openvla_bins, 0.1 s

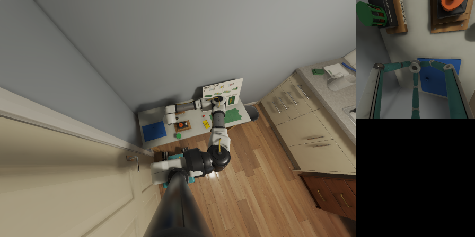R -133 14 1177, -26 4 96, -38 92 -14, 28, tips 0 -22 198, 17 10 199, -17 10 199. Camera 1211, 0 -36 -93

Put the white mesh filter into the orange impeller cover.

146 131 125 128 133 132 20 128 128 128 128 128 128 128 128 128
